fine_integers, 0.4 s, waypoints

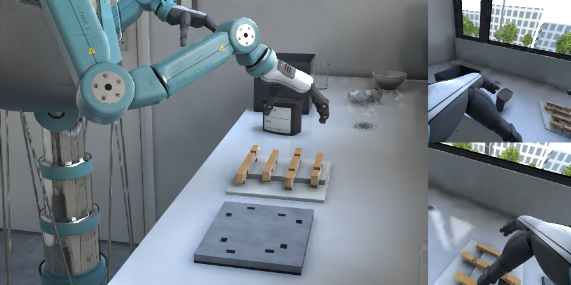R 511 -194 151, 15 42 -89, 94 -35 -1, 96, tips 15 -12 123, 21 106 124, 4 106 125. L 355 236 243, 23 -74 -63, -96 -29 -1, 96, tips 15 12 123, 21 -106 124, 4 -106 125. Base. Camera 221 -1400 472, 9 95 -30, 100 -10 0
51059,-19373,15124,-23200,-16046,-5431,9600,1503,-1201,12308,2121,10563,12425,404,10632,12533,35458,23574,24331,19719,-14712,9461,9600,1515,1193,12311,2122,-10562,12425,406,-10616,12530,0,0,0

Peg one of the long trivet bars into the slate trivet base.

51592,-19182,14946,-23281,-16439,-5110,9600,1500,-1198,12309,2123,10560,12426,403,10630,12534,35440,23572,24316,19715,-14709,9461,9600,1513,1192,12311,2123,-10561,12426,406,-10614,12531,-25,-19,-1
